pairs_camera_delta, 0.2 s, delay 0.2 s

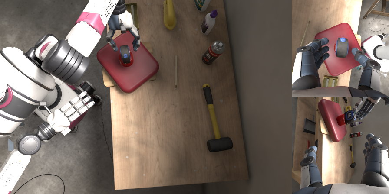R -254 25 837, 64 -58 51, 48 -22 -85, 126, tips 0 -75 145, 23 74 147, 0 74 147, -23 74 147. L -85 -210 861, 10 68 72, -98 18 -3, 61, tips 0 40 145, 23 -38 147, 0 -39 147, -23 -39 147. Camera 1009, 0 -16 -99

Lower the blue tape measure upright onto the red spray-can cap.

R: position x=+0 y=+0 z=+0 rotation rx=-0.1 ry=+0.0 rz=+0.1 thumb thumb_x=+0 thumb_y=+0 thumb_z=+1 index index_x=+0 index_y=+0 index_z=+0 middle middle_x=+0 middle_y=+0 middle_z=+0 ring ring_x=+0 ring_y=+0 ring_z=+0 | L: position x=+17 y=-81 z=-10 rotation rx=-0.2 ry=+0.0 rz=+0.0 grip=+1 thumb thumb_x=+0 thumb_y=+0 thumb_z=+0 index index_x=+0 index_y=+0 index_z=+0 middle middle_x=+0 middle_y=+0 middle_z=+0 ring ring_x=+0 ring_y=+0 ring_z=+0
